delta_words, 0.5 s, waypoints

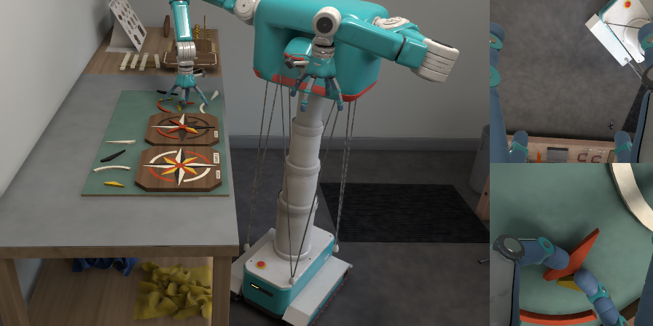R -200 768 1801, -1 100 0, -10 0 -99, 11, tips 0 -12 112, 87 0 116, 0 13 111, -86 0 116. L 225 501 1238, 0 100 0, -82 0 57, 126, tips 0 73 123, 73 0 123, 0 -73 123, -73 0 123. Base. Camera 793, 3 50 87, 100 -5 0

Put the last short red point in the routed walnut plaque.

R right 11 up 26 near 44 ccw 12 close 11t500503498i498500501m500496497r501500500 L right 0 tipaway 0 B500500500
